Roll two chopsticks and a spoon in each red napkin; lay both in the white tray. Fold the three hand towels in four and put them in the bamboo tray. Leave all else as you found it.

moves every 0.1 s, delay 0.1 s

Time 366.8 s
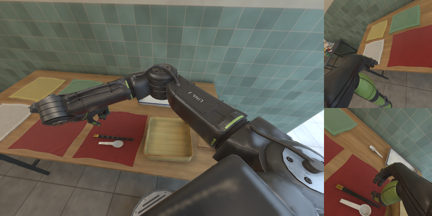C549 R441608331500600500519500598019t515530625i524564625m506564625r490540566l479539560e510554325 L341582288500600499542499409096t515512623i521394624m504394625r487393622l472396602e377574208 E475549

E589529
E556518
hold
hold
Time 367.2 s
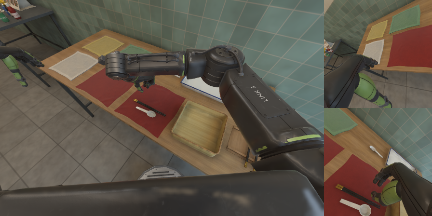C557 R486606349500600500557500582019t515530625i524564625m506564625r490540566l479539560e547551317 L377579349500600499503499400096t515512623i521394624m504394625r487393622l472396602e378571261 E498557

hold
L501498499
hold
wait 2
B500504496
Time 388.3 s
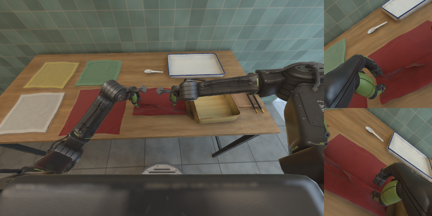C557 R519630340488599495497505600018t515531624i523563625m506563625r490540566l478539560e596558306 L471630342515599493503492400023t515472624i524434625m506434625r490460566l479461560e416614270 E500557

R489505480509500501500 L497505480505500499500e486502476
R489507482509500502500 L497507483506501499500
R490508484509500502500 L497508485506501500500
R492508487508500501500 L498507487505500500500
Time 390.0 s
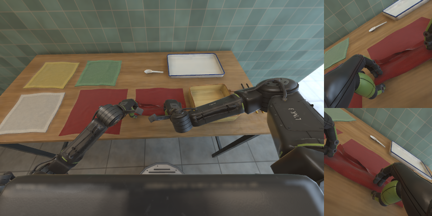C557 R511638329486598515498484599018t515531624i523563625m506564625r490540566l478539560e590571306 L469638331517598505503505400024t515472624i524434625m506434625r490460566l479461560e408616252 E500557

hold
R500499499 L500499499500500500500
hold
hold
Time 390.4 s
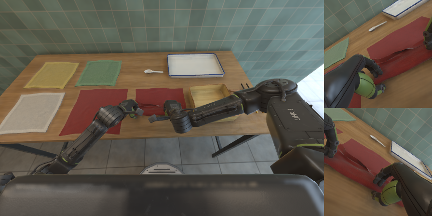C557 R511638329486598515498484599018t515531624i523563625m506563625r490540566l478539560e590572306 L469638331517598506503505400024t515472624i524434625m506434625r490460566l479461560e408616252 E500557

hold
R501499499m500500501
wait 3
R501501500 L501500499
L501501499
L501501499
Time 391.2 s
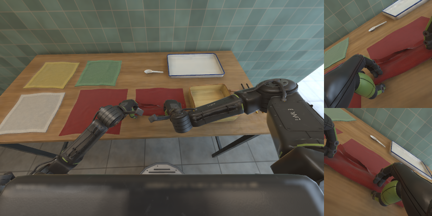C557 R511638329486598515498484599017t515531624i523563625m506563625r490540566l478539560e590571306 L469639331517598506503506400024t515472624i524434625m506434625r490460566l479461560e408616252 E500557

L501501500
L501501500
L500501499
L500501499
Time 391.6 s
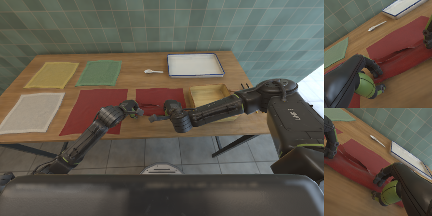C557 R511638329486598515498484599017t515531624i523563625m506563625r490540566l478539560e590571306 L469639331518598506503506400024t515472624i524434625m506434625r490460566l479461560e408616252 E500557

hold
hold
Lt499500500
hold
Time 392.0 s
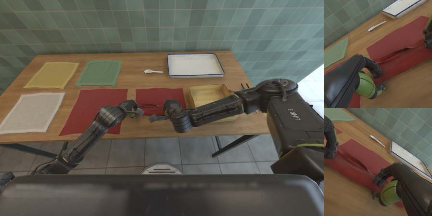C557 R511638329486598515498484599018t515531624i523563625m506563625r490540566l478539560e590571306 L469639332518598506503505400023t515472624i524434625m506434625r490460566l479461560e408616252 E500557

Lt499495500i500504500m500504500
Rm500501500 L500501501498500501500
L500501502497500501500t500495500i500505500m500504500
L501501502t500496500i500505500m500504500
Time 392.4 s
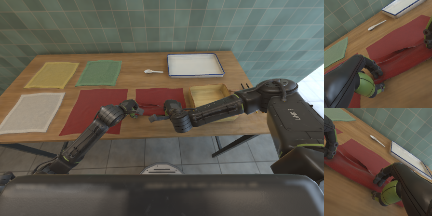C557 R511638329486598515498484599018t515531624i523563625m506564625r490540566l478539560e590571306 L469639332517598504503504400016t515469624i524437625m506437625r490460566l479461560e408616253 E500557

L500501501t500496500i500505500m500504501
R500500498 L500501500t500496500i500505500m500503501
L500501500t500495500i500505500m500504501
L500501501t500495500i500505500m500504500
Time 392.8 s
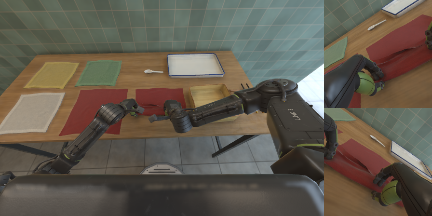C557 R511638329486598515498484599018t515531624i523563625m506564625r490540566l478539560e590572306 L469639333517599503503503400007t515464625i524444625m506442625r490460566l479461560e409616254 E500557

L500501501t500495500i500505500m500504500
L500501501t500494499i500506499m500504500
Lt500493499i500506499m500504500
L500502500t500492499m500505500
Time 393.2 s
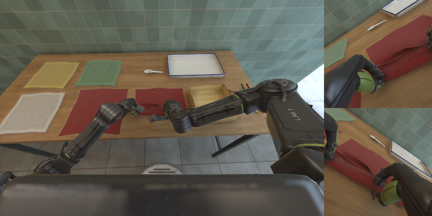C557 R511638329486598515498484599018t515531624i523563625m506564625r490540566l478539560e590572306 L469639334517599503503503400000t516462625i524450625m506447625r490460566l479461560e409616255 E500557

Lt499497499m500505500
Rm500499501 Lt500489497i498504499m499503499l500500499
L500502498t501477491i496509496m499508495r500499498l500500497
Lt503467486i495514494m498512493r500500497l501500497
Lt503467485i495515493m499513493r500500497
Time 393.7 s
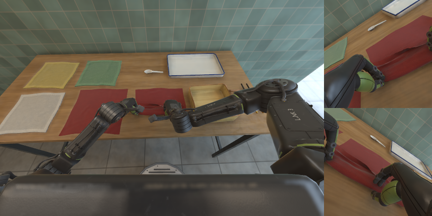C557 R511638329486598515498484599018t515531624i523563625m506563626r490540566l478539560e590572306 L469639334517599503502503400000t515461625i524450626m507450625r490459565l478461558e409616255 E500557

Lr500500497l501499498
Li495515493m497512493r500500497l501500498
Lr500500497l500500498
R500500499501500500500t500493500i500506500m500507499 Lr500500497l500500498
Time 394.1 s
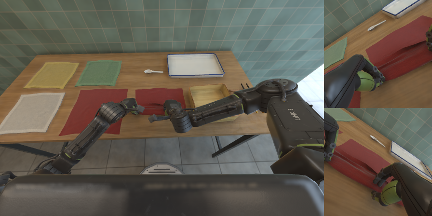C557 R511638329486598515498484599018t515531624i523563625m506564626r490540566l478539560e590572306 L470639334517598503502503400000t515456624i524455624m506450625r490460561l479460555e409616255 E500557

R500499499503500499500m500508499 Ll500500498
R500498500505500499500m500508500 Lt503471486m497513493r500499497l500499498
R500498500506500500500m500502500 Ll500499498
R500499500506500500500m500499500
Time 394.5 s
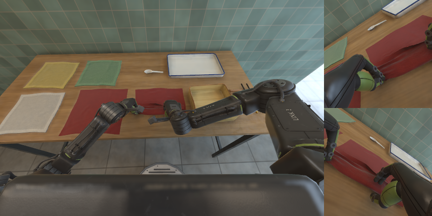C557 R511638329487597521497479598031t515524624i523569625m506572625r490540566l478539560e589573306 L469639334517598503503503400000t515456624i524454624m507450625r490459558l479460552e409616255 E500557

R500500501505500500500 Lr499499499l500499499
R500501501504500500500
Lr500498499
R500499499
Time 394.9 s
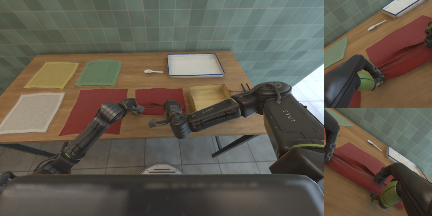C557 R511638330487596527497473596031t515524624i523569625m506570625r490540566l478539560e589574306 L469639334517598503503503400000t515456624i524454624m507450625r490458556l478459551e409616255 E500557

hold
hold
Lr499500500
hold
R500499500
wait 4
R500500500
R500501500
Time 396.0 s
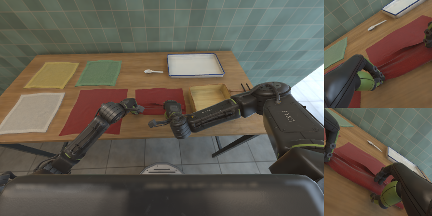C557 R511638330487595527497472596031t515524624i523569625m506570625r490540566l478539560e588575306 L469639334517598503503503400000t515456624i524454624m507450625r490457556l478458551e409616255 E500557

R500502499
hold
R500501499
R500501499
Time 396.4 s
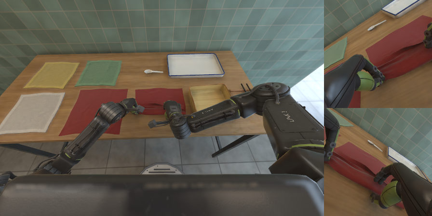C557 R511639330487595527497472596031t515524624i523569625m506570625r490540566l478539560e588575306 L469639334517598503503503400000t515456624i524454624m507450625r490457556l478458551e409616255 E500557

hold
hold
hold
R500500500501500500500t500504500i500495500m500496500
R500500501502500500500
